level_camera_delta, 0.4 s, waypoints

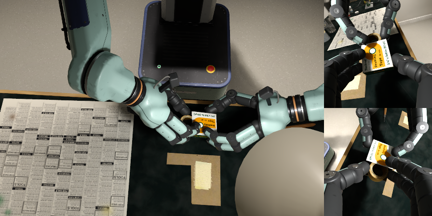R 57 703 267, 63 78 -2, 20 -19 -96, 31, tips 0 -27 177, 15 23 177, -15 29 179. L 125 722 267, -90 44 -1, 8 18 98, 51, tips 0 37 176, 15 -33 177, -15 -40 178. Camera 816, 0 92 39, 100 0 0

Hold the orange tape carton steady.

R499500500500500500502t500499500i500501500m500501500 L500499499500498499486t500495499i500500500m500507499
